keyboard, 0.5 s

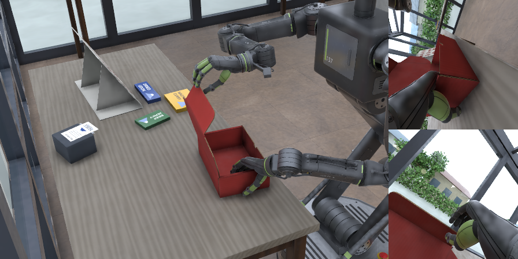R -21 674 1304, -71 68 -19, -65 -73 -18, 23, tips 14 26 124, 20 63 124, 4 64 125, -13 65 122, -28 66 110. L 93 957 1152, -54 84 -4, 28 13 -95, 32, tips 11 -20 124, 20 -67 124, 4 -66 125, -12 -73 122, -28 -72 110. Base. Camera 975, -4 54 84, 100 7 0

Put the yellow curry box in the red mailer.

R> d15 r27 w3 l1 z37 thumb 0 -5 0 index 0 11 1 middle 0 9 0 ring 0 6 0 little 0 12 -1 L> d15 r95 s2 q1 z39 thumb 1 2 1 index 1 -12 1 middle 0 -10 0 ring 0 -8 0 little 0 -10 -1
